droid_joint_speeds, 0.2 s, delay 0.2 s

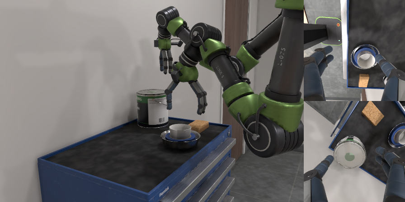R joints -4 40 94 -31 -104 -145, 673 -235 266, 0 0 -100, -69 72 0, 100, tips 0 -59 146, 12 57 147, -12 58 147. L joints -31 3 135 -18 -101 -161, 426 58 173, 0 0 -100, 100 -3 0, 100, tips 0 59 145, 12 -58 146, -12 -58 147. Torso joints 761. Camera 29 854 382, 54 -82 -20, -84 -55 -3

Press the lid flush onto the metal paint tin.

done
